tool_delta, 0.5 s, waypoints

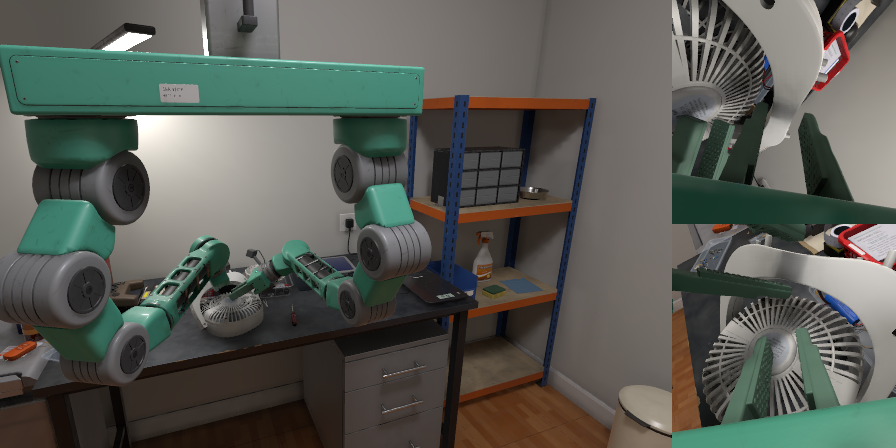R -324 536 1087, -84 54 -1, 0 1 100, 26. L -375 495 1110, -21 64 74, -54 -71 46, 33. Base. Camera 623, 0 27 96, 100 0 0

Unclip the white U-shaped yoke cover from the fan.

R490497504500498500501 L502498504500500500477
